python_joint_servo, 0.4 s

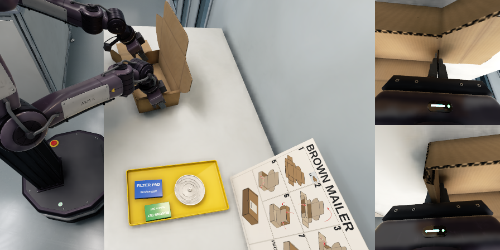R joints -3 17 -33 90 2 -59 34, 454 -124 874, 40 0 -92, -2 100 -1, 11. L joints -13 4 -24 95 22 -51 4, 451 117 896, 51 0 -86, -1 100 0, 2. Torso joints 945. Base. Camera 242 -641 1589, 32 46 -83, 92 -35 16
right.servo_j([-0.045, 0.299, -0.583, 1.569, 0.043, -1.030, 0.585])
right.gripper.move(0.011)
left.servo_j([-0.226, 0.075, -0.424, 1.654, 0.381, -0.891, 0.075])
left.gripper.move(0.002)
torso.move(0.945)
base.move(0.000, 0.000, 0.000)

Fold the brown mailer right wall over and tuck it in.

right.servo_j([-0.063, 0.313, -0.592, 1.598, 0.050, -1.012, 0.581])
right.gripper.move(0.006)
left.servo_j([-0.224, 0.076, -0.425, 1.653, 0.393, -0.887, 0.076])
left.gripper.move(0.000)
base.move(0.000, 0.000, 0.001)
